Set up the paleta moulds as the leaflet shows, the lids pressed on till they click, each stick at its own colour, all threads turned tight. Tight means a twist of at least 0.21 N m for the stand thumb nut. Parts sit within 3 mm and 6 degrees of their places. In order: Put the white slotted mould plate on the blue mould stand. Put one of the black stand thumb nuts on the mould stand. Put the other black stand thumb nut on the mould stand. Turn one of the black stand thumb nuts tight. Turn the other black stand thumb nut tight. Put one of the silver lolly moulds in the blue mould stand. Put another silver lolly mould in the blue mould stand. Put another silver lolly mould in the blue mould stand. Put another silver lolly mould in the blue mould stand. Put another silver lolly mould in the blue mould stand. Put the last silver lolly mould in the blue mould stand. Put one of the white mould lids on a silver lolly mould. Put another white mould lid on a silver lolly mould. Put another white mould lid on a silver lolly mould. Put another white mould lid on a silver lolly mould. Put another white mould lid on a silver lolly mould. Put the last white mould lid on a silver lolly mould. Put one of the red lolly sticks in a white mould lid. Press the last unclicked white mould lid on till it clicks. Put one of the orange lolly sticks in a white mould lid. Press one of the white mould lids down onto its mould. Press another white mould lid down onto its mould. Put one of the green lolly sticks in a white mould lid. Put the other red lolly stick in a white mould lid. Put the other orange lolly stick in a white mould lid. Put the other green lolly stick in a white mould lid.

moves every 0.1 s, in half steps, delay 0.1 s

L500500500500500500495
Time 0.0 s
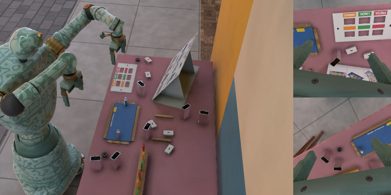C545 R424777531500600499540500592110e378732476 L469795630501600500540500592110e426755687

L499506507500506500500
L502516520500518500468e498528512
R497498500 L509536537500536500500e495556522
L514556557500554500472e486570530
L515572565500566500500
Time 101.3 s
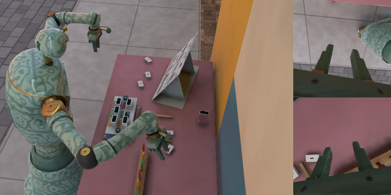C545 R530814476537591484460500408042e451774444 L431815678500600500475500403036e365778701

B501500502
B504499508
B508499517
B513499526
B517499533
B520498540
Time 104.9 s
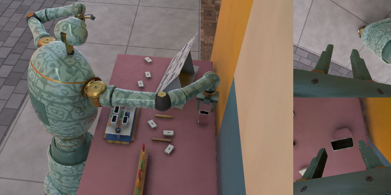C545 R588827559500600500598500480063e526772521 L404815705500600500517500401036e334778700

hold
R500498500
hold
R500504500
R500514500500502500500
R500526500
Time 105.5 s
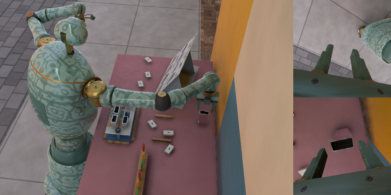C545 R588828559500600500598500480063e526772521 L404815705500600500517500401036e334778700

R500536500
R500536500
R498528499
R498516499
R498506499
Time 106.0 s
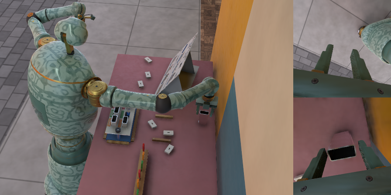C545 R588837559500600500598500480063e527776522 L404815705499600500517500401036e334778700

hold
hold
R500500500500500500460
R500500500500500500460
R500498500500500500460
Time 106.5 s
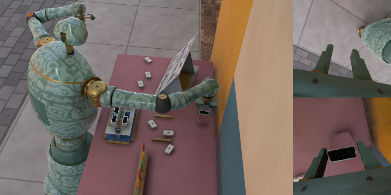C545 R588837559500600500598500480049e527777521 L404815705500600500517500401036e334778700

R498498499500500500490
R498498499500500500490
R498498499500500500490
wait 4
R500482500500502500500
R497462500500506500500
R490434503500510500500
R478412505500514500500
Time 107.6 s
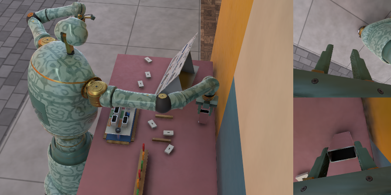C545 R588833559500600500597500478049e526775521 L404815705499600500517500401036e334778700

R456408514500516500500
R435418520499516502500
R418440527499518502500
R403462533499518502500
R394478534500518503500
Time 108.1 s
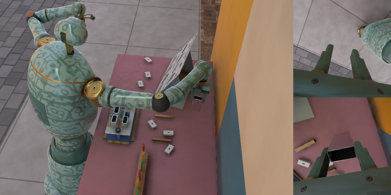C545 R574812564501600500593499463049e523767513 L404815705499600500517500401036e334778700

R393488535500518503500
R393492538500518503500e496500486
R394494541500518503500e498496496
R394494544500518503500e502496507
R396494548499518502500e508494522
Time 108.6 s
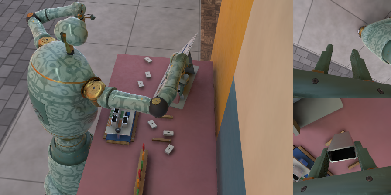C545 R546808574501600500585499448049e521767507 L404815705499600500517500401036e334778700

R401494554499518502500
R403494558502518501500
R405494562502518501500
R408494568500518503500
R412494573500518503500
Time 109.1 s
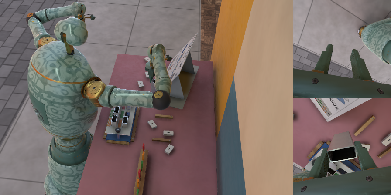C545 R519807589501600500575499433049e525765519 L404815705499600500517500401036e334778700

R416494577502516501500
R419496579502516501500
R420494582502518501500
R421494583502518501500
R421494583502518501500
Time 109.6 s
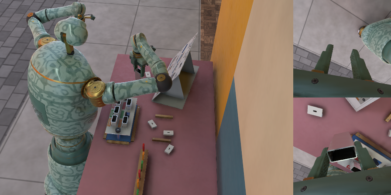C545 R496805611501600500562499422049e527763546 L404815705499600500517500401036e334778700

R425496581500518503500
R430496575502516501500
R448496556502512501500
R465496534502508501500
R483498515
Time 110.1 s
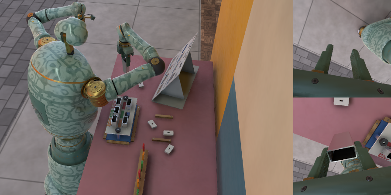C545 R478804631500600500550499413049e519761573 L404815705499600500517500401036e334778700

hold
R499500502500500500500
hold
hold
B499499493
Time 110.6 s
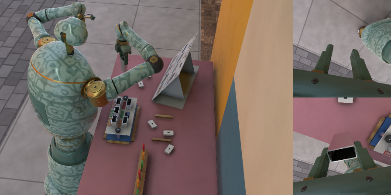C545 R476804633500600500548500412049e518762575 L404815705500600500517500401036e334778700

B496499481
R501498496 B493498469
B491497457
B489497447
B487496438
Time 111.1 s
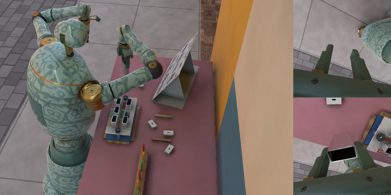C545 R480804623500600500540500408049e516762561 L415815701500600500508500400036e345778702

B486496431
B485496428
B485496427
B485496428
B485496431
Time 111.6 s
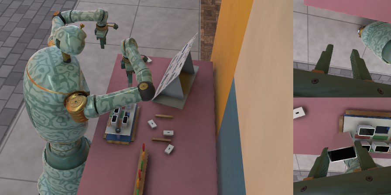C545 R486804592500600500515500401049e505762523 L443815684500600500481500402036e376778704

B487496437
B489496445
B491497455
B493498467
B495498480
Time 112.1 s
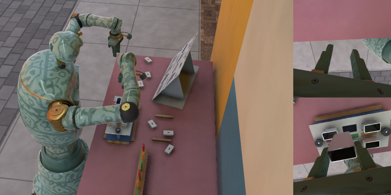C545 R484804564500600500492500400049e487762493 L464815664500600501460500409036e403778698

hold
hold
hold
hold
hold
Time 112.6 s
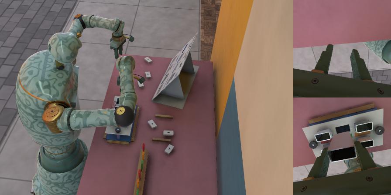C545 R483804560500600500488500401049e484762489 L467815661500600500456500410036e407778697

R499508494 L508506493500484500500
R499520492 L518516486500466500503
R499538494 L529524480500450500500
R500552497 L535528475500436500503
R498546499 L537530473500430500500
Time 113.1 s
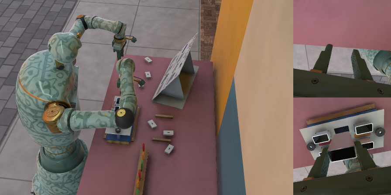C545 R483809559500600500489500401049e484765487 L470819658499600500479500402039e411779696

R498530499 L537530473501428498500
R498514499 L537530473501430498500
L537530473500430497500
L537530473500428497500
L538532471500428500503
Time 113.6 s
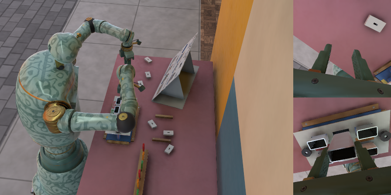C545 R483817559500600500489500401049e485769487 L481827651499600500545500411042e423782693

L538530471500430500500
L537530473501430498500
L537530473501430498500
L537530473501430498500
L537530473501428498500
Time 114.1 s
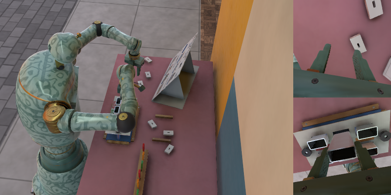C545 R483816559500600500489500401049e485769487 L492837643499600500592501460045e435784687

L535530475500432497500
L530524478498444499500e528500481
L520516485500460500500
L511506493501478498500
hold
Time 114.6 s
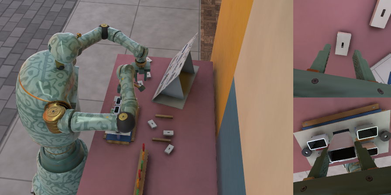C545 R483817559500600500489500401049e485770487 L501844637499600500599500516045e444785681

hold
hold
hold
hold
R499508502500502500500
R499518504
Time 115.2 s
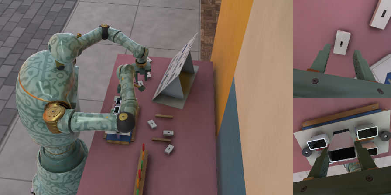C545 R483817559500600500488500401049e485770487 L501844637500600500598500519045e444785681

R500522503 L500500500
R500524500
R498532499
R498540499
R500546500
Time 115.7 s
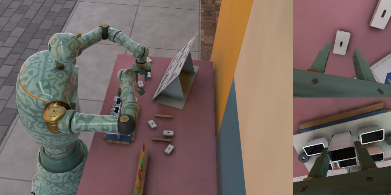C545 R483825559500600500488500401049e486774487 L501844637500600500598500519045e444785681

R499548502
R497540500
R498528499
R498514499
R500504500
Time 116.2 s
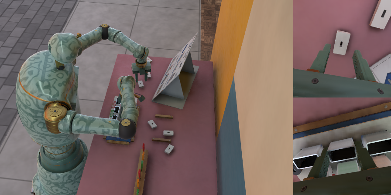C545 R483835559500600500488500401049e486781487 L501844637500600500598500519045e444785681

R500504500500502500500
hold
hold
R500504500500500500510
R500504500500500500505
hold
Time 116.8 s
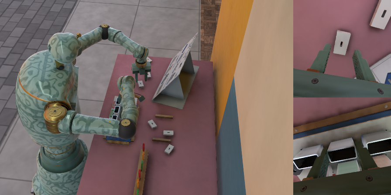C545 R483835559500600500487500401059e486781487 L501844637500600500598500519045e444785681

hold
R498496499 L497502500
R498482499 L496516502500498500500
R500468500500496500500 L495532503
R500454500500478500500 L495538503500498500500
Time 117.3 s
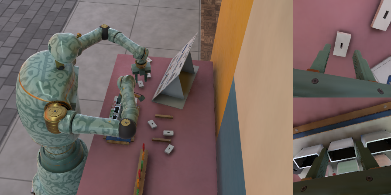C545 R483833559500600500488500401054e486781487 L501847637500600500598500519045e444786681

R504448498500456500496 L497536500
R517454495500440500500 L498522499
R529470495500434500500 L498506499500500500460
R538492494500432500500 L499498502500500500460
R542514492500430500495 L499498502500500500460
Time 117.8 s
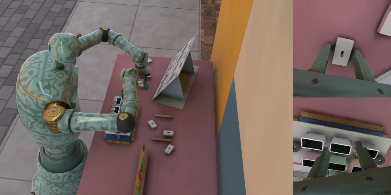C545 R488823559500600500536500407050e485770486 L501854637500600500598500520029e443790681

R542526492500430500500 L500498500498500499490
R541530494503430500500 L498500499498500499490
R541530494503430500500 L498500499500500500490
R539532493501430498500
R539532493501430498500
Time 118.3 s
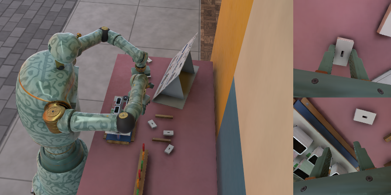C545 R500830557499600500587501450045e485769486 L501854637500600500598500520028e443790681

R541530494501430498500
R539530495501430498500
R539530493501430498500
R539530493501432498500
R538530494501434498500
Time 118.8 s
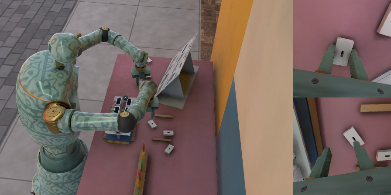C545 R512839555499600500599501516045e485771488 L501854637500600500598500520028e443790681

R529524495501446498500
R521516496501460498500
R512508497500478497500
hold
hold
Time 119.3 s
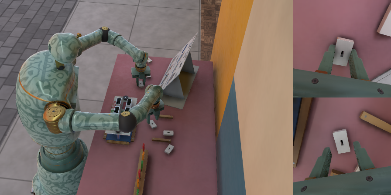C545 R518845554500600500586500552045e486774491 L501854637500600500598500520028e443790681

hold
R497516500500504500500
R496534502
R498540503500504500500
R497536500
R498520499
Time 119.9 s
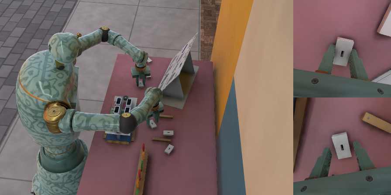C545 R518851554500600500587500549045e486777492 L501854637500600500598500520028e443790681

hold
hold
R499498502500500500460
R499498502500500500460
R498500499500500500472
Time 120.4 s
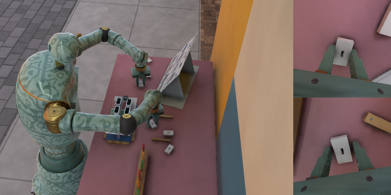C545 R518853554500600500587500549028e486779492 L501854637500600500598500520028e443790681

hold
hold
hold
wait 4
R498488499500502500500
R498470499500504500500
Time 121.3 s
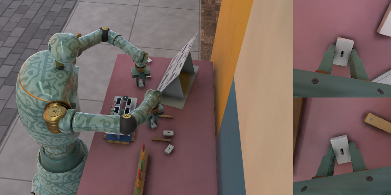C545 R517853554500600500587500549028e486779492 L501854637500600500598500520028e443790681

R494444498500512500500
R482424496500520500500
R468414492500524500500
R452416487499526502500
R432432482499526502500e489470463
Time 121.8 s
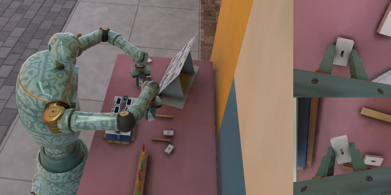C545 R512835553501600500594499534028e485769487 L501854637500600500598500520028e443790681

R418450481499526502500e486478456
R409468476500526503500e487486459
R405480475500526503500
R402488476499528502500
R399492476499528502500
